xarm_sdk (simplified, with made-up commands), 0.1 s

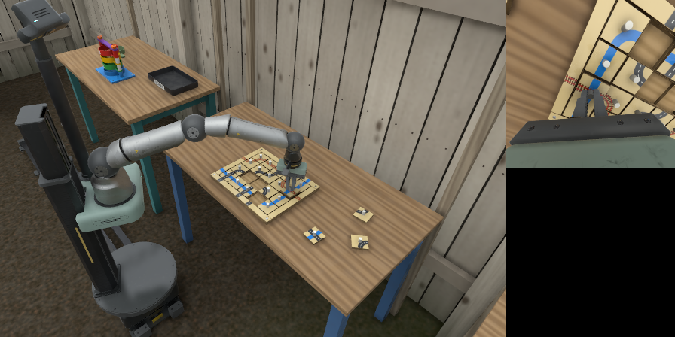R 727 -198 828, 0 0 -100, -83 55 0, 10. Base. Camera 285 -1169 1809, 22 74 -64, 96 -28 0
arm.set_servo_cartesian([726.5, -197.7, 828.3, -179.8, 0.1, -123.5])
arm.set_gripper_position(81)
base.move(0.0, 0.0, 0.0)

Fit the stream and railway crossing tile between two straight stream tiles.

arm.set_servo_cartesian([727.1, -197.8, 819.6, -179.8, 0.1, -123.5])
arm.set_gripper_position(3)
